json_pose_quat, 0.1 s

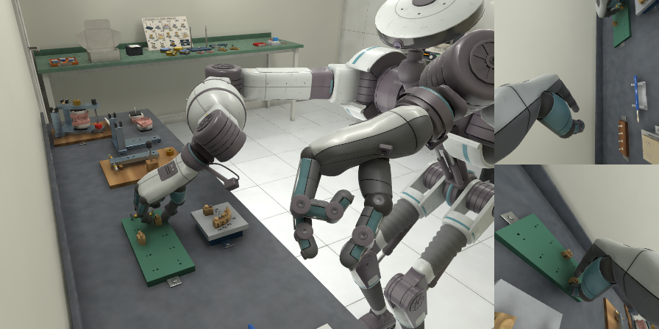R 875 -69 38, 5 -42 -90, 100 -6 8, 6, tips 21 39 153, 23 77 155, 9 54 92. L 807 422 263, 54 46 -70, -71 70 -8, 10, tips 21 -36 153, 23 -80 155, 9 -55 93. Base. Camera 1046 670 527, -43 -79 -44, -88 48 0
{"right": {"position": [0.875, -0.069, 0.038], "rotation": [0.176, 0.715, 0.664, -0.130], "gripper": 0.006, "thumb": [0.021, 0.039, 0.153], "index": [0.023, 0.077, 0.155], "middle": [0.009, 0.054, 0.092]}, "left": {"position": [0.807, 0.422, 0.263], "rotation": [0.369, -0.372, 0.845, 0.113], "gripper": 0.010, "thumb": [0.021, -0.036, 0.153], "index": [0.023, -0.080, 0.155], "middle": [0.009, -0.055, 0.093]}, "base": [0.000, 0.000, 0.000]}

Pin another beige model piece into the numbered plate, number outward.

{"right": {"position": [0.875, -0.068, 0.037], "rotation": [0.176, 0.715, 0.664, -0.129], "gripper": 0.007, "thumb": [0.021, 0.039, 0.154], "index": [0.023, 0.077, 0.156], "middle": [0.009, 0.054, 0.093]}, "left": {"thumb": [0.022, -0.037, 0.154], "index": [0.023, -0.079, 0.155]}}
